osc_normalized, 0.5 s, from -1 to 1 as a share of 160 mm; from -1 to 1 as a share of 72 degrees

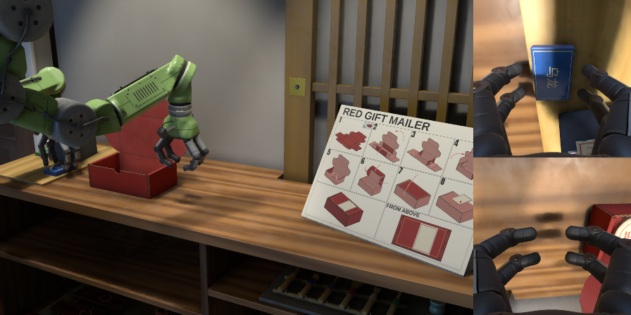R 463 -303 102, 7 7 -99, -3 100 7, 32, tips 18 -24 130, 18 23 130, -18 24 131, -18 -23 130. L 489 172 38, 0 1 -100, 7 100 1, 74, tips 19 45 146, 18 -45 146, -18 -45 147, -18 45 146. Base. Camera -675 -1100 572, 83 46 -31, 48 -88 -2

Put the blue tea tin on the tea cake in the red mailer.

[0.000, 0.000, 0.000, 0.000, 0.000, 0.000, 0.49, 0.000, 0.000, 0.000, 0.000, 0.000, 0.000, 0.000, 0.000, 0.000, 0.000, 0.000, 0.000, -0.002, 0.002, -0.069, 0.000, 0.000, 0.000, -0.05, 0.000, -0.038, -0.003, 0.000, 0.040, 0.000, 0.000, 0.033, 0.001, 0.000, -0.040, 0.000, 0.000, 0.000, 0.000]
